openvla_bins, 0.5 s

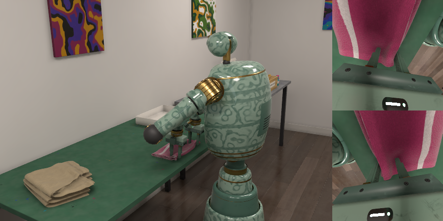R 167 194 2046, -5 95 30, -85 -20 49, 41. L 52 247 1867, -4 95 30, 85 19 -49, 40. Base. Camera 764, -3 -96 -27

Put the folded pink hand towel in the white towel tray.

122 127 131 128 128 127 74 122 127 131 127 128 129 73 128 128 128
